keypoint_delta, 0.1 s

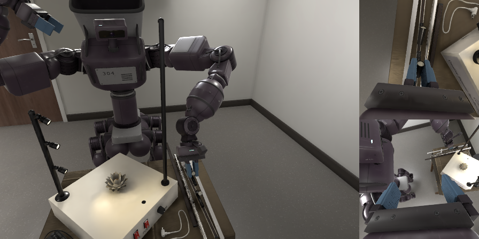R -471 61 859, 77 63 13, 18 -2 -98, 94. L 45 536 598, 10 88 -46, -98 0 -21, 14. Camera 599, 0 46 89, 100 0 0

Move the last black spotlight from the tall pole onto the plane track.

R500500500 L500504501504500501495500499
